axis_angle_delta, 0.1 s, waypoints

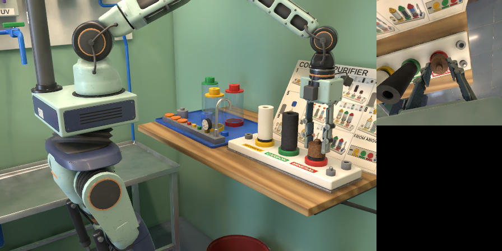R 488 -407 93, -1 0 -100, 0 -100 0, 44. Base. Camera -385 -1095 479, 52 80 -29, 83 -56 -3

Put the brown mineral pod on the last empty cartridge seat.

position: 0.0 0.0 0.1; gripper: 5.8
base: 0.0 0.0 0.0
